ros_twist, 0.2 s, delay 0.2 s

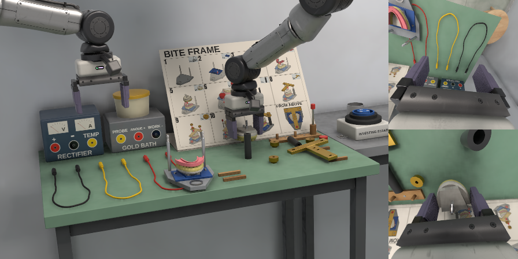R 139 -210 898, 0 0 -100, -8 100 0, 66. L -7 190 1054, 0 0 -100, 0 100 0, 94. Base. Camera -1326 369 1337, 93 -27 -26, -30 -95 -6

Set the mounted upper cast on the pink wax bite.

right_twist: {linear: {x: -0.128, y: 0.160, z: 0.103}, angular: {x: 0.00, y: 0.00, z: -0.14}}
right_gripper: {position: 0.057}
left_twist: {linear: {x: 0.000, y: 0.000, z: 0.000}, angular: {x: 0.00, y: 0.00, z: 0.00}}
left_gripper: {position: 0.094}
cmd_vel: {linear: {x: 0.000, y: 0.000}, angular: {z: 0.00}}
